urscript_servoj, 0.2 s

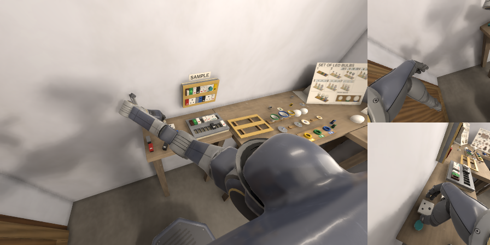R joints -2 61 -30 42 -16 -102 125, 666 -219 49, 35 -8 -93, -22 -97 0, 52, tips 15 13 125, 24 80 126, 6 80 125, -10 41 66, -21 39 60. L joints 83 93 -46 114 92 -97 32, 390 323 314, 0 0 -100, -100 0 0, 96, tips 15 12 123, 21 -106 124, 4 -106 125, -13 -107 122, -28 -104 102. Torso joints 522. Base. Head -35 45. Camera 101 -45 587, 58 -41 -70, -57 -82 0
servoj([-0.0431, 1.0584, -0.5291, 0.7254, -0.2780, -1.7790, 2.1772]) # right
rq_move(117) # right
set_thumb([0.015, 0.013, 0.125]) # right
set_index([0.024, 0.080, 0.126]) # right
set_middle([0.006, 0.080, 0.125]) # right
set_ring([-0.010, 0.041, 0.066]) # right
set_little([-0.021, 0.039, 0.060]) # right
servoj([1.4496, 1.6288, -0.8016, 1.9911, 1.6005, -1.6989, 0.5531]) # left
rq_move(0) # left
set_thumb([0.015, 0.012, 0.123]) # left
set_index([0.021, -0.106, 0.124]) # left
set_middle([0.004, -0.106, 0.125]) # left
set_ring([-0.013, -0.107, 0.122]) # left
set_little([-0.028, -0.104, 0.102]) # left
set_torso([0.522])
set_base([0.000, 0.000, 0.0000])
set_head([-0.6038, 0.7780])

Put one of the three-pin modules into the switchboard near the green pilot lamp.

servoj([-0.0383, 1.0513, -0.5300, 0.7377, -0.2795, -1.7824, 2.1753]) # right
rq_move(116) # right
set_base([0.000, 0.000, 0.0001])
